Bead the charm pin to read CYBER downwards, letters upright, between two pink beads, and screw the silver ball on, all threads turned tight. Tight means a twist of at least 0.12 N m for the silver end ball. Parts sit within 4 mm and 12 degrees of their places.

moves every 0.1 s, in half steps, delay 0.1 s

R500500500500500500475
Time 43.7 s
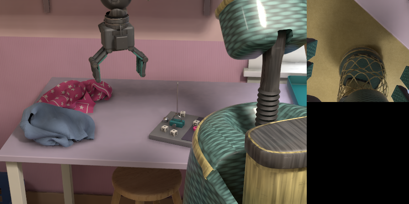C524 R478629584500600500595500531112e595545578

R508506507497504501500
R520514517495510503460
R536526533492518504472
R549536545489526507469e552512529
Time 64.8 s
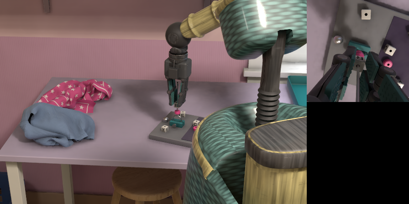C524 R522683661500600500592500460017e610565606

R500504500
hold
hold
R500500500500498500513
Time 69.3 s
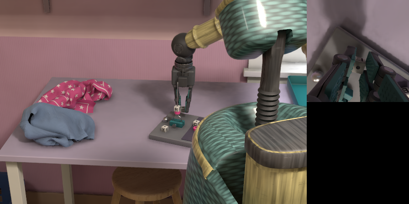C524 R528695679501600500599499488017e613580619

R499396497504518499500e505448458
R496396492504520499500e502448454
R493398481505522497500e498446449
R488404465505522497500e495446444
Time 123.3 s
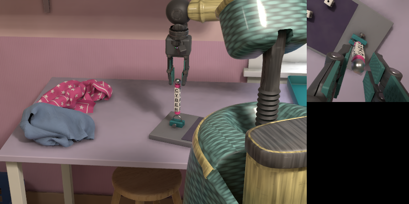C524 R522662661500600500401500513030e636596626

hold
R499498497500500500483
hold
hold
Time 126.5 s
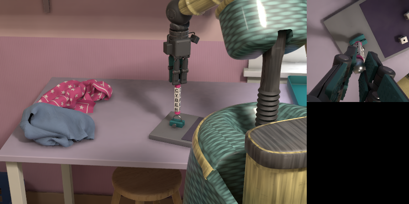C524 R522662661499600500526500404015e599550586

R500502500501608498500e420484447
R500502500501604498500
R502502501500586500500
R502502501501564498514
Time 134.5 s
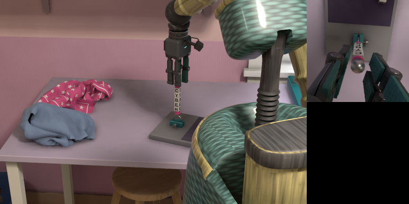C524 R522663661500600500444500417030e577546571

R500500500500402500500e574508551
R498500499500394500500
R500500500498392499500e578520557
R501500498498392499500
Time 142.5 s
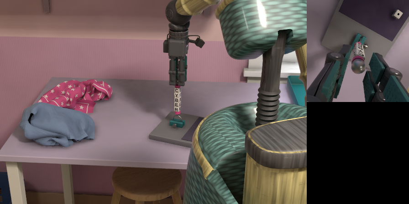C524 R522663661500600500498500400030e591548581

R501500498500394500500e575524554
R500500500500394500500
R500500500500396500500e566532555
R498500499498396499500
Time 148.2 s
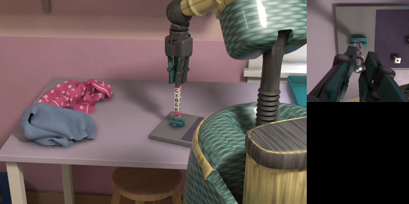C524 R522663661499600500561500421015e602551589

R500504500499602497500e430478450
R500504500499598497500
R502504501500582500500
R500504500501566498500e450492467
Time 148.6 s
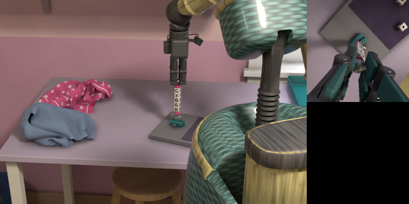C524 R522663661499600500492500400015e588547579

R500504500501550498500
R500502500501534498500
R500502500501518498500
hold
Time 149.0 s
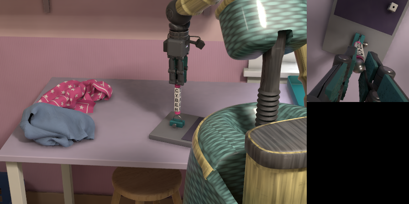C524 R522663661500600500461500408015e583546575

hold
R500500500500500500500
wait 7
R500500500500500500515
hold
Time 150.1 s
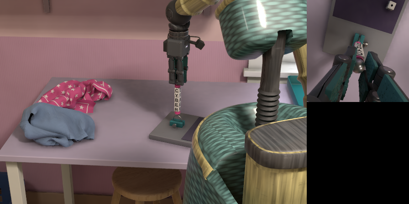C524 R522663661500600500459500409015e582546575

hold
hold
R500500500500500500519
R500488500
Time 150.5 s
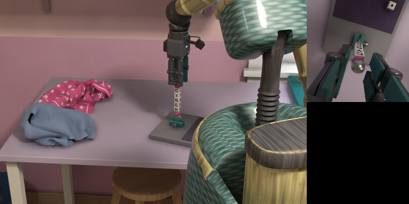C524 R522663661500600500459500409042e582546575

R500470500
R501446498
R501426498e514484475
R500428500e516486478
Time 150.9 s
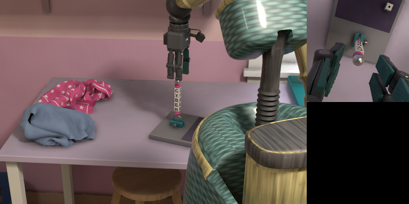C524 R522652661500600500459500409049e584544571

R500446500e511490487
R500470500e505494491
R498488499e501498496
Re500502500
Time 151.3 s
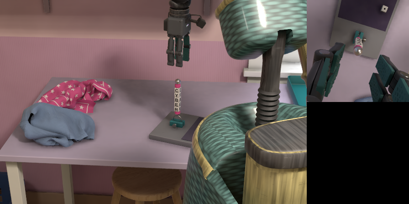C524 R522644661500600500459500409049e585542569

hold
hold
hold
hold
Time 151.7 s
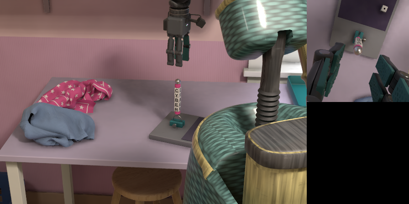C524 R522644661500600500459500409049e585542569

hold
hold
R500500500
hold
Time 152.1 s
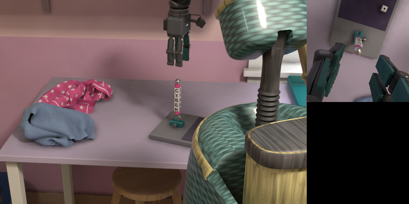C524 R522644661500600500459500409049e585542569

hold
hold
hold
hold
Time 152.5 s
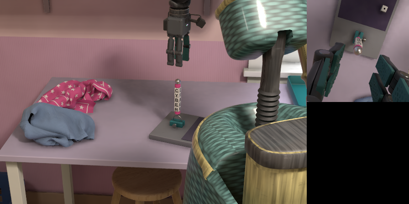C524 R522644661500600500459500409049e585542569

done
